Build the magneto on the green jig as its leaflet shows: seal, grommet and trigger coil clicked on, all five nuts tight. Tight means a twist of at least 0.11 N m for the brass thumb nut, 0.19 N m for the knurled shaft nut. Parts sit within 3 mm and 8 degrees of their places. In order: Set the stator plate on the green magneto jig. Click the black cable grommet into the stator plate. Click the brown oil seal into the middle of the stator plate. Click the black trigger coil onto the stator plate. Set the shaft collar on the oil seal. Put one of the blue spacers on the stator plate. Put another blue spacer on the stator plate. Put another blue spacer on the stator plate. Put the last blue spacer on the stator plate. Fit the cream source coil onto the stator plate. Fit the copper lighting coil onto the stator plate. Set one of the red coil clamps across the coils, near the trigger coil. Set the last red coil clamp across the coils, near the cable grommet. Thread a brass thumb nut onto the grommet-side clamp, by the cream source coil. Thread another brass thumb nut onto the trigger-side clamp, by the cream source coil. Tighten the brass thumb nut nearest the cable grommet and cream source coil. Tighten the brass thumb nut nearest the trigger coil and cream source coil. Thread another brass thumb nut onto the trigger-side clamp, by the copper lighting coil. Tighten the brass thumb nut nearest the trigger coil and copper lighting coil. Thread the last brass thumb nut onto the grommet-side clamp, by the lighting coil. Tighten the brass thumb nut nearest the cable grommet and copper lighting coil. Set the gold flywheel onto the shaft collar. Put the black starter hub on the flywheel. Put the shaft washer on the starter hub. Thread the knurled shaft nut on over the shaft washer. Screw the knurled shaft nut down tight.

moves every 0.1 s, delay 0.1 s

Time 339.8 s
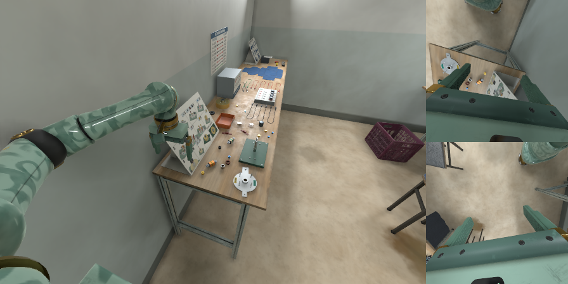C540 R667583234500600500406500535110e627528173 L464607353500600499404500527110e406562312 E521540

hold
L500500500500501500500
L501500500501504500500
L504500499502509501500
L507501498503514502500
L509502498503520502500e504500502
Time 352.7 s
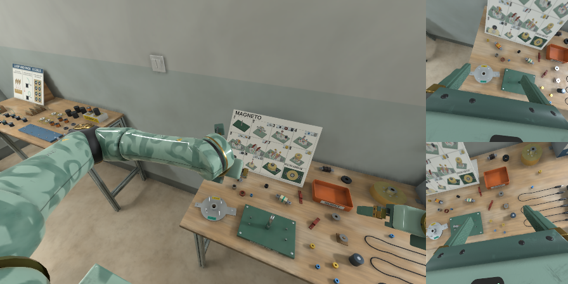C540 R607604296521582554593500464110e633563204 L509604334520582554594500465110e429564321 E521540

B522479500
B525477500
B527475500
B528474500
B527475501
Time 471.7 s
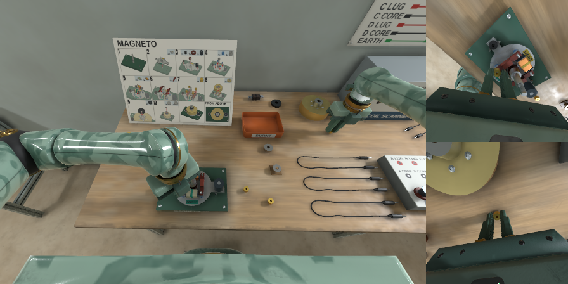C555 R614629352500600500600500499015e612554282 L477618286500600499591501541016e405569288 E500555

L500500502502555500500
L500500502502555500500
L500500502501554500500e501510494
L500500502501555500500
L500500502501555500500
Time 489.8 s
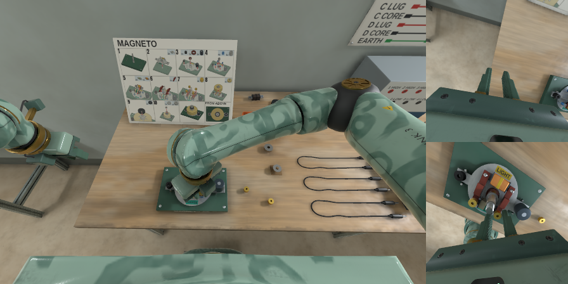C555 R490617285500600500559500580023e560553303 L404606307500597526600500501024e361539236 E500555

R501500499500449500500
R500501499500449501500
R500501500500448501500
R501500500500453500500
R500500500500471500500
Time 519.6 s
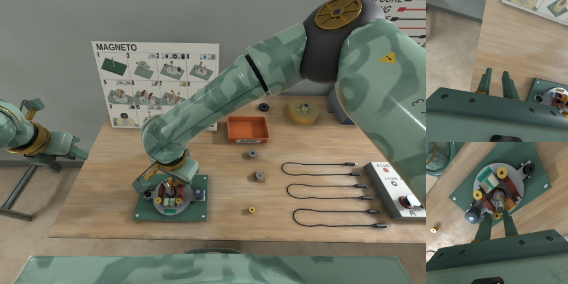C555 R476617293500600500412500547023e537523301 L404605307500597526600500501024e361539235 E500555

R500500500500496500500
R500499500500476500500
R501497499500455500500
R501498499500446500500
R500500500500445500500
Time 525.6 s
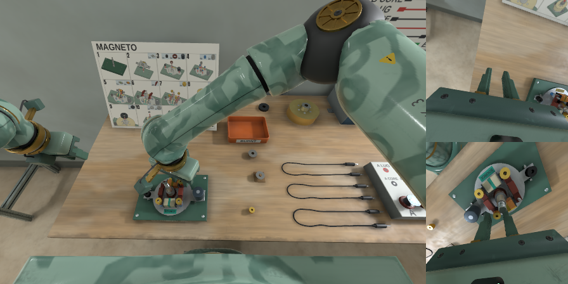C555 R476617293500600500411500545024e537523301 L404605307500597526600500501024e361539236 E500555

hold
R500500500500496500500
R500499499500476500500
R500498499500455500500
R500498500500446500500
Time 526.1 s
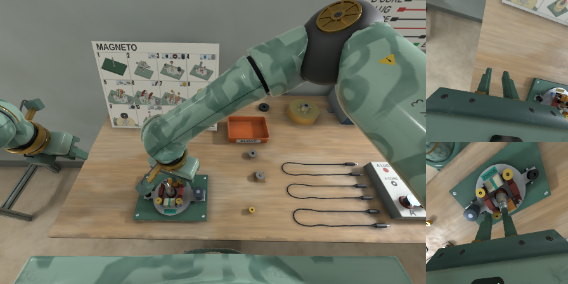C555 R476617293500600500401500512024e539526302 L404605307500597526600500501024e361539235 E500555

R501500500500446500500
R501500500500446500500
R500500499500446500500
R500500499501445500500
R501500500501445500500
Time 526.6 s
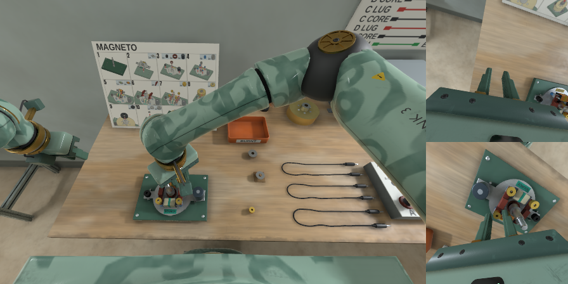C555 R476617293500600500441500419024e543535303 L404605307500597526600500501024e361539235 E500555

R501500500500446500500
R500500500500445500500
R500500500500445500500
R500500499500446500500
R500500499500446500500
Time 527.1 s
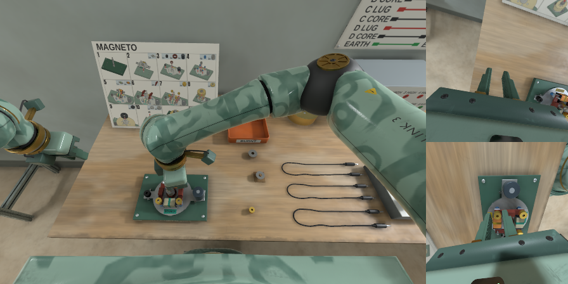C555 R476617293500600500541500409024e545543303 L404605307500597526600500501024e361539235 E500555

R501500499500446500500
R500500500501445500500
R500500500501445500500
R500500500500446500500e504516497
R501500499499445500500
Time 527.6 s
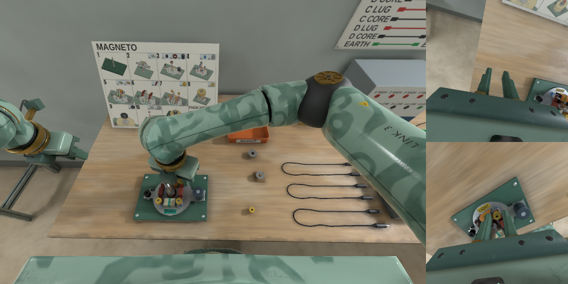C555 R476617293500600500598500481024e546548303 L404605307500597526600500501024e361539235 E500555

R501500499500446500500
R500500499500446501500
R500500500500445501500
R500500500500445500500
R500500499500445500500
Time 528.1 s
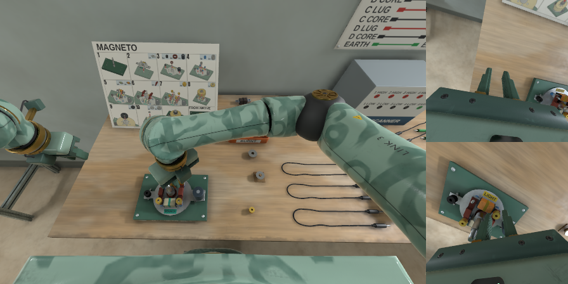C555 R476617293500600500557500582024e548557301 L404606307500597526600500501024e361539235 E500555

R500500499500446500500
R500500500500446500500
R501500500500449501477
R501500499500469501500
R500500499500490500500e500506498
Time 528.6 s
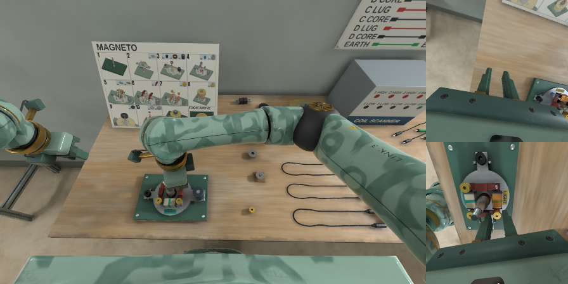C555 R476617293500600500471500596016e549562299 L404606307500597526600500501024e361539235 E500555

hold
R500500499
hold
hold
R500500499500523500500
R500500499500547500500
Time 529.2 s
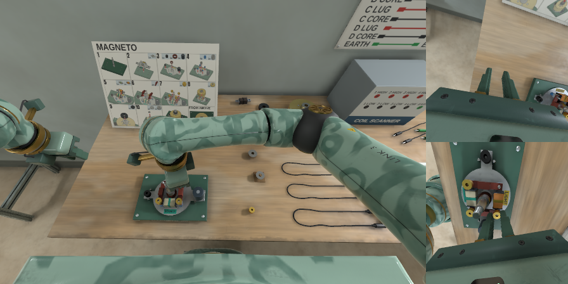C555 R476617293500600500484500599016e548562299 L404605307500597526600500501024e361539235 E500555

R500500500500555500500
R500500500500554500500
R500500500500554500500
R500500501500554500500
R500500501500555499500
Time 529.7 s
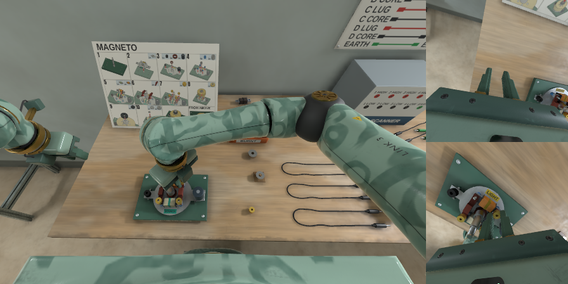C555 R476617293500600500577500563016e548555301 L404605307500597526600500501024e361539236 E500555

R500500501500555499500e498491502
R500500501500555500500
R501500501501555500500
R501500501501555500500
R501500501500555499500
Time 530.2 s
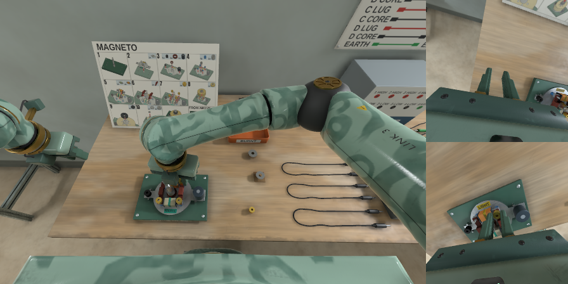C555 R476617293500600500593500463016e547549303 L404606307500597526600500501024e361539236 E500555

R501500501500554499500
R501500500500555499500
R501500500500555499500
R502499500500555499500
R502499500500554499500
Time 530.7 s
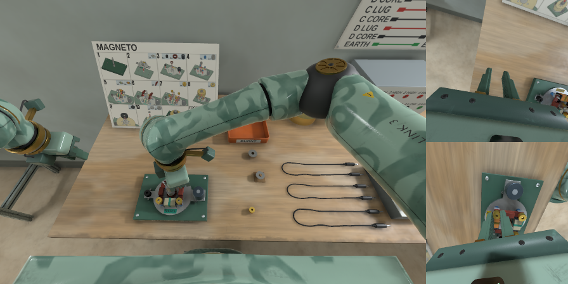C555 R475617293500600500514500401016e545541303 L404606307500597526600500501024e361539235 E500555

R501499500500555500500
R501499500500555500500
R501499500500554499500e496489499
R501499499499554499500
R501499499500555500500
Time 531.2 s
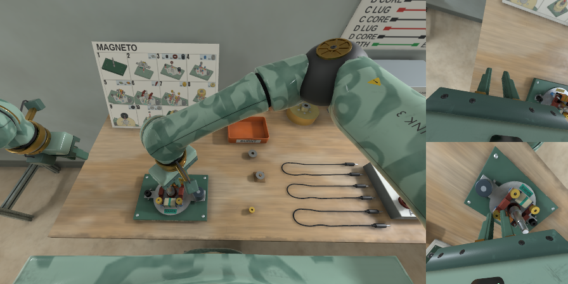C555 R476618293500600500420500439016e542535303 L404606307500597526600500501024e361539236 E500555

R500499499500554500500
R500499499500555500500
R500499499500554500500
R500499499500550500510
R500499499500531500507
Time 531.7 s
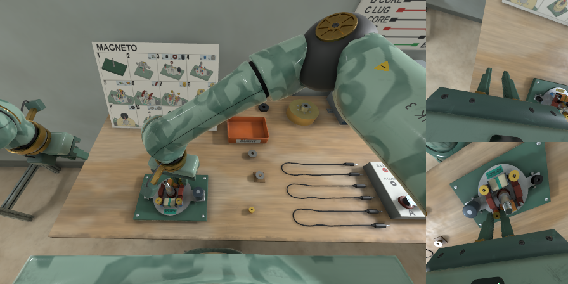C555 R476618293500600500407500537021e538526302 L404606307500597526600500501024e361539236 E500555

R500499499500510500500
R500499500
R500499500500496500500
R500499500500476500500
R501499500500455500500
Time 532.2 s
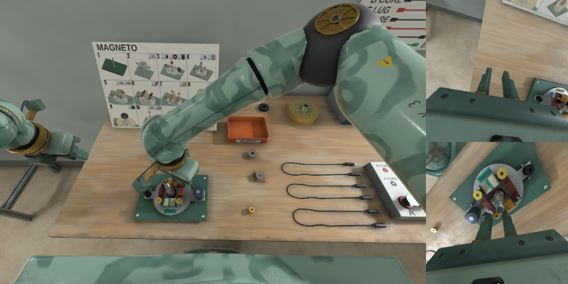C555 R476618293500600500405500531023e538527302 L404606307500597526600500501024e361539236 E500555

R501499500500447500500
R500499500500446500500
R500500500500445500500
R500500499500446500500
R501500499500445500500
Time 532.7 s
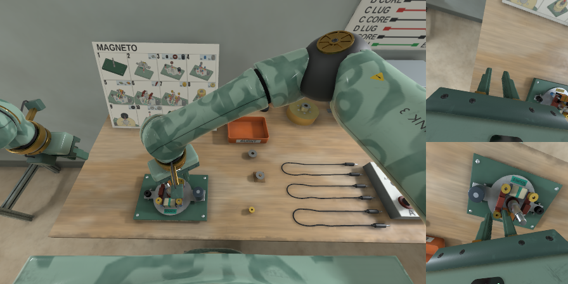C555 R476617293500600500425500433023e542535303 L404606307500597526600500501024e361539236 E500555

R501500500500445500500
R500500499500446501500
R500500499500446501500
R500500500501446500500
R500500500501445500500
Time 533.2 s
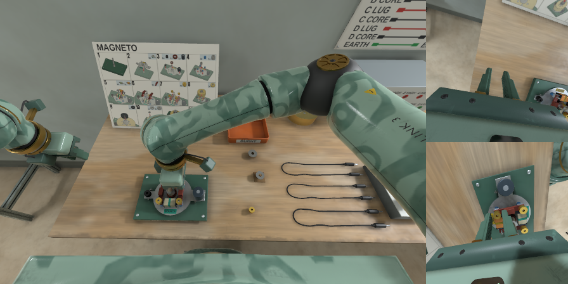C555 R476617293500600500522500402023e545543303 L404606307500597526600500501024e361539236 E500555

R500500500500446500500
R500500500500445500500
R501500499500446500500
R501500499500445500500
R500500500500446500500
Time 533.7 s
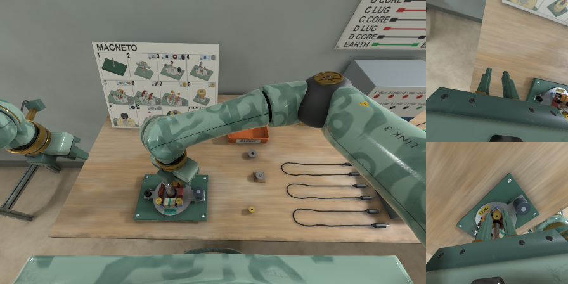C555 R476617293500600500596500471023e547549302 L404606307500597526600500501024e361539236 E500555

R500500500500446500500
R501500499500445501500
R501500499500445501500e503515497
R500499500500445500500
R500500500500446500500
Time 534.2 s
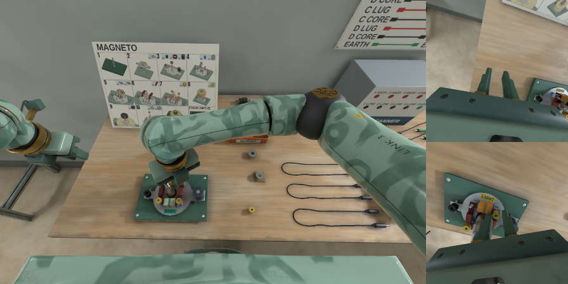C555 R476617293500600500572500569023e548556301 L404606307500597526600500501024e361539236 E500555

R500500499500446501500
R500500499500446501500
R500500499500445500500
R500501500500449500477e500513495
R500501500500469500500
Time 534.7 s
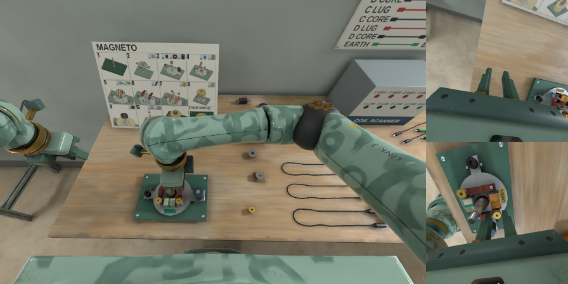C555 R476617293500600500478500597016e548563299 L404606307500597526600500501024e361539236 E500555

hold
R501500499500499500500
hold
hold
R500500499500524500500
R500500500500548500500
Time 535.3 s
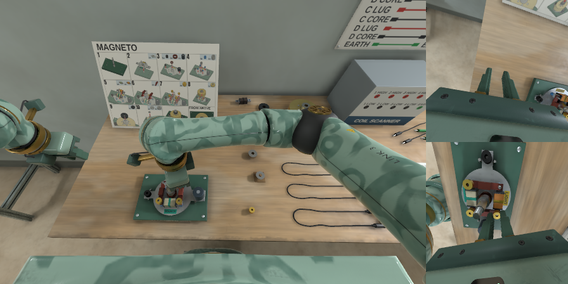C555 R476617293500600500474500596015e548562299 L404606307500597526600500501024e361539236 E500555

R501500500500555500500
R501500500500555500500
R500500500500556499500e499491503
R500500500500555499500
R500500500501555500500
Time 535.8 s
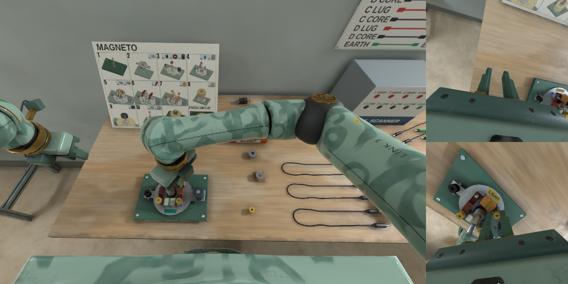C555 R476617293500600499572500570015e548556301 L404606307500597526600500501024e361539236 E500555

R500500500501555500500
R500500500500556499500
R501500500500556499500
R501500501500555500500
R501500501500555500500
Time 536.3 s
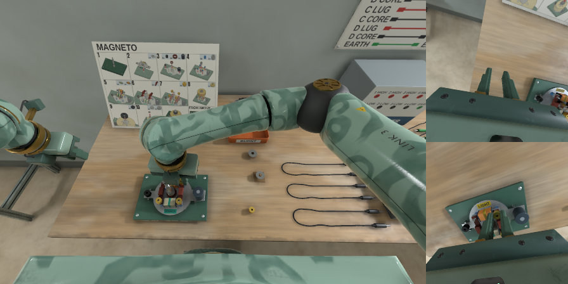C555 R476617293500600500596500471015e547549303 L404606307500597526600500501024e361539236 E500555

R501500500500556499500
R501500500500555499500
R501499500500555499500e497490501
R501499500500555499500
R500499500500555500500
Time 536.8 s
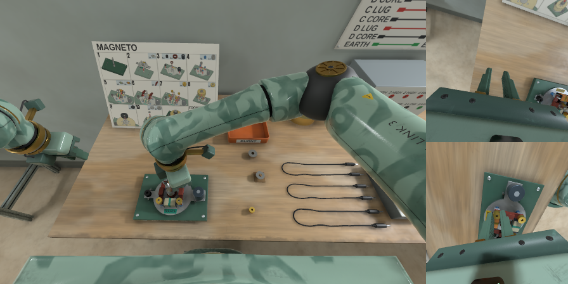C555 R476617293500600500520500402015e545542303 L404606307500597526600500501024e361539235 E500555

R500499500500555500500
R500499500500556500500
R500499500500556500500
R500499500500557500500
R500499500500553500500
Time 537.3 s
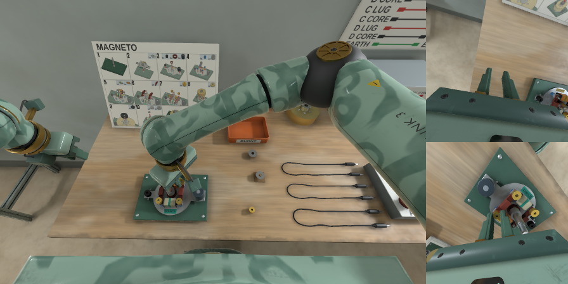C555 R476617293500600500425500434016e542534303 L404606307500597526600500501024e361539235 E500555

R500499499500533500500
R500499499500512500500
hold
hold
hold
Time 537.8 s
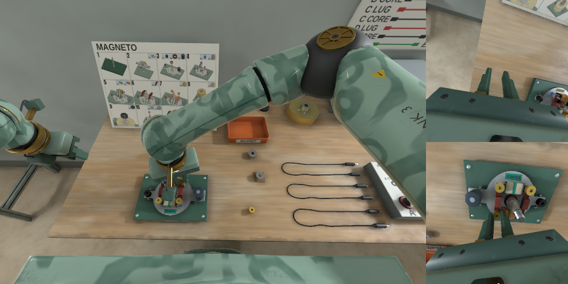C555 R476618293500600500405500469015e541532303 L404606307500597526600500501024e361539235 E500555

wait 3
R500498498
hold
R500499499
hold
R500499499500508500500
R500498499500524500500
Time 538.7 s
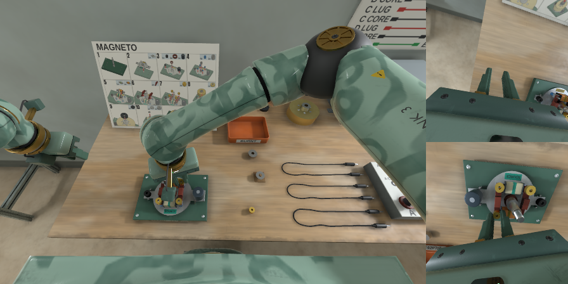C555 R476618293500600500404500471015e541531303 L404605307500597526600500501024e361539235 E500555

R500498499500526500500
R500499499500514500500
hold
hold
R500499499500501500510
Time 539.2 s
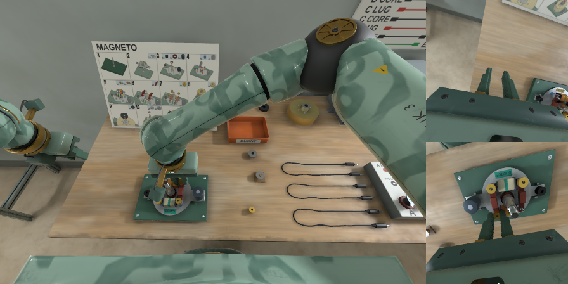C555 R476617293500600500400500497015e540529302 L404606307500597526600500501024e361539235 E500555

R500499499500501500509
R501496500500500500500 L503500500500500500509
R505480504499494500500 L519501500499500500500
R511464508498487500526 L536503500498500500500
R524465515497481500500 L546504500498500500500
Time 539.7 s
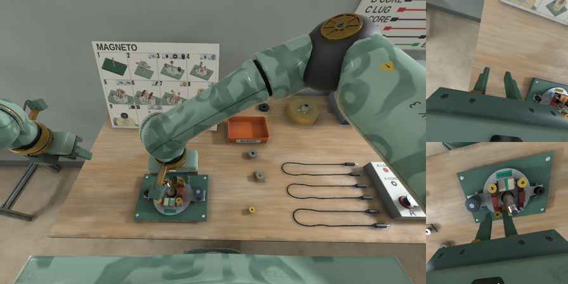C555 R477611294500600499400500491024e544525303 L410606307500597525600500501033e363546241 E500555

R535474523496477499500 L551504500497500500500
R542485528495475498500 L552504499497500500500
R545492530496474498500 L551505499497500500500
R546498531496476498500 L551505497497500500500
R547501531497478497500 L552504496497500500500
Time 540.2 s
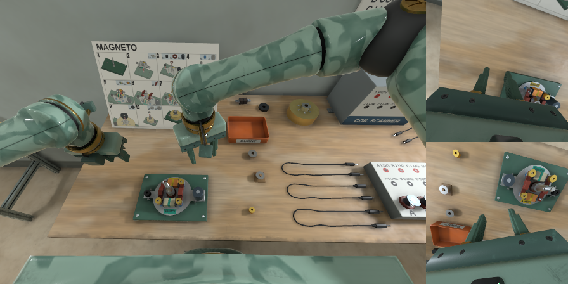C555 R497601308504600493414499449050e566525304 L437609307500598519600500501033e377565263 E500555

R547503531498480497500 L551504495496501500500
R547503531498480497500 L550505494496501499500
R547503531498480497500 L551505492497500499500
R547503531498480497500 L551504490498500499500
R547503531498480496500 L550504489498500499500e544508525
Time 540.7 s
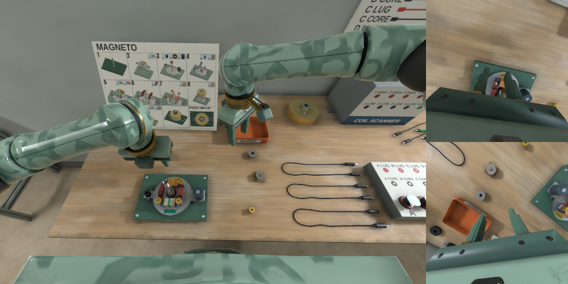C555 R523602326512599491440499420050e582530302 L466612303500599513600500500033e399571283 E500555

R546503531499480496500 L549504487497500500500e546507521
R546503530500480496500 L549504485e546505519
R547503531500480496500 L549504482498500499500e546504515
R547503531499480496500 L547504479497500499500e545504511
R546502531500480496500 L545504477497501499500e545504507
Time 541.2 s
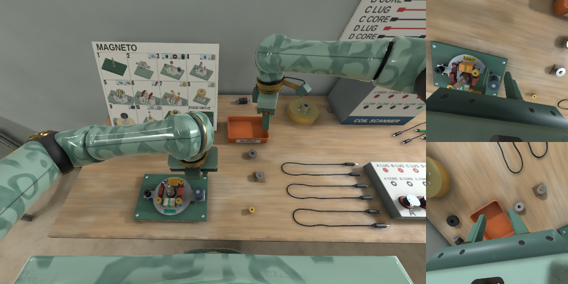C555 R548604343521598494475499403050e590536299 L493614295499600509600501500033e425573293 E500555

R547503531501480496500 L545505475497501499500e545505503
R547503532501480496500 L545506474496500499500e545506498
R547503531501479496500 L544508474496500499500e544508493
R546504531501477496500 L542511474496500499500e541510489
R545505531502474495500 L536516478497500499500e534514485
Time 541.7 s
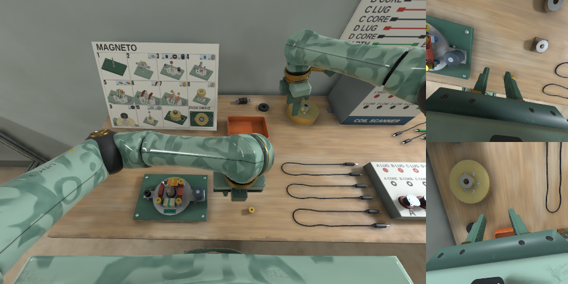C555 R574606361528596503515499401050e594541297 L518618281499600502600501499033e450576291 E500555

R544507530503473495500 L527519484e524516483
R538511526503480496500 L514512491499500499500
R530514521503488498500 L504504497
R516510513502494499500
R505503505
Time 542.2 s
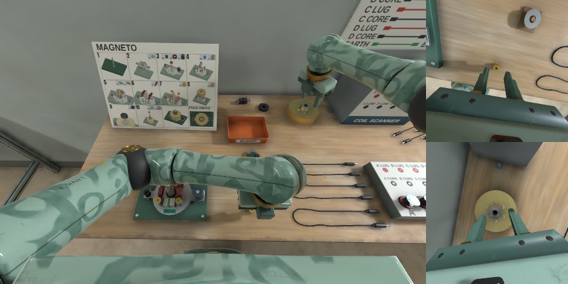C555 R594612375530594515548499412050e593547296 L528624276500600500600500499033e457581286 E500555

hold
hold
hold
hold
hold
R500500500
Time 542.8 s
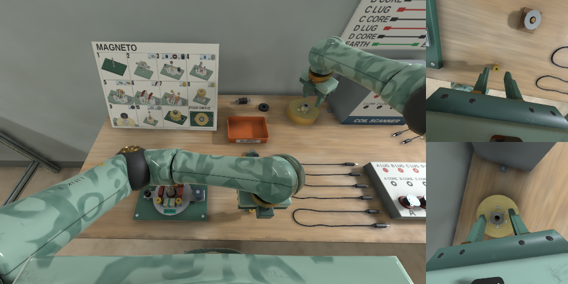C555 R594612375530594517549500413050e593547296 L528624276500600500600500499033e457581286 E500555

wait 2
R499499500
hold
L499506500
L499515500
L499519500
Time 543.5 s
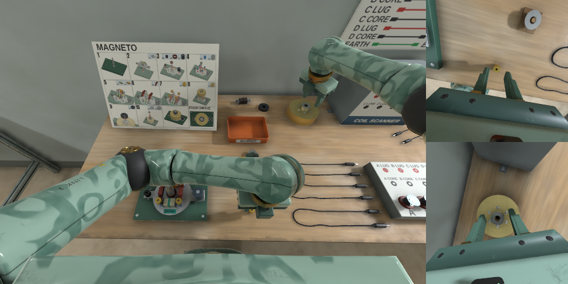C555 R594612376530594517549500413050e593547297 L528627276500600500600500499033e456583285 E500555

L499516499
L499512499
L500507499
L500504499
hold
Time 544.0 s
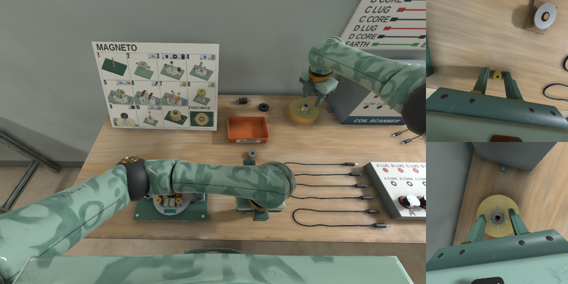C555 R594612376530594517549500413050e593547297 L527633276500600500600500499033e456586283 E500555

hold
L500497499
L500491499
L500491500e500499501
hold
hold
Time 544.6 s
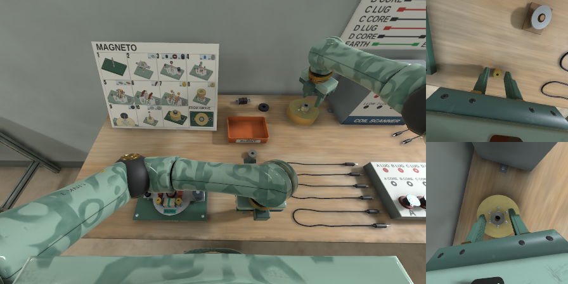C555 R594612376530594517549500413050e593547297 L527630276500600500600500499033e456585283 E500555

hold
L500500499500500500467
hold
hold
hold
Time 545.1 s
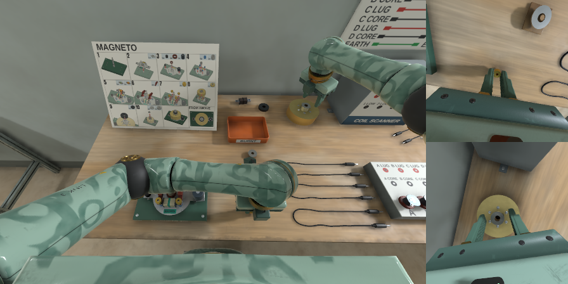C555 R594612376530594517549500413050e593547296 L527630276500600500600500499015e456585283 E500555

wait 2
R495508499 L496481501500491500500
R491516498 L490463502500480500500
R493517499 L480461505500473500500
R498515499 L471465507499468500500
R499510499 L465468509499461500500e469466523
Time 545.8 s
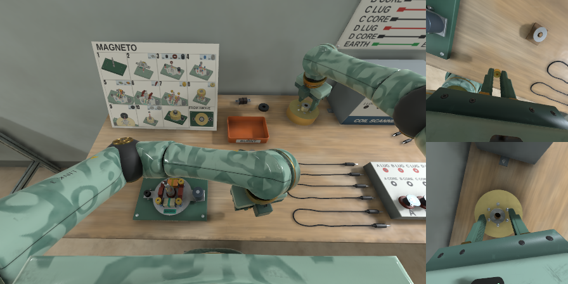C555 R592619375530594516549500413050e590551297 L521617278501600501595499531015e449572294 E500555

R499504499500500500460 L462471510499455501500e465464520
R500501499500500500460 L459474510499455501500e461463516
R500500500500500500467 L456475511499456501500e456463512
L456476511499459500500e454465506
L455477511499461500500e452466500
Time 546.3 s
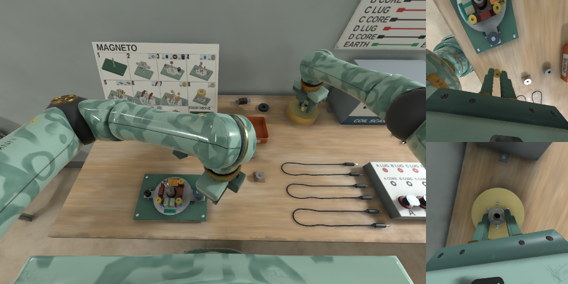C555 R592621375530594516549500413033e590551297 L499602284501600501542499591015e426553302 E500555

L454478512499459501500e451467495
L453482512499456501500e451472488
L457490511499454500500
L460497510499452500500
L465508509499451501500
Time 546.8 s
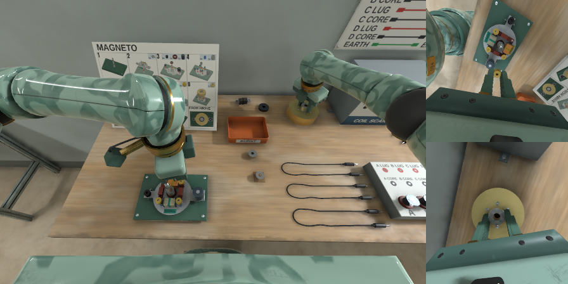C555 R592621375530594516549500413033e589551297 L477593289501600500470500595015e405542297 E500555

L472517508499451500500e472503482
L479528506500452500500e480513485
L484536504500453500500e487518488
L491539502500458500500e493521491
L496536501500466500500
